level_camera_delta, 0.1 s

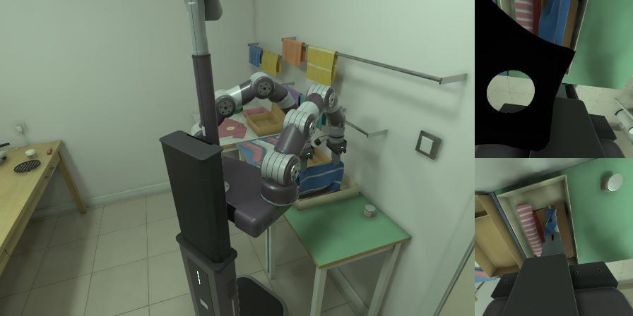R 437 729 1161, 11 99 4, 24 1 -97, 2. L 268 726 1112, 4 100 0, 25 -1 -97, 2. Base. Camera 927, -3 50 86, 100 6 0

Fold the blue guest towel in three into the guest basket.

R506510490500500501501 L504512491500500500501 B500500500
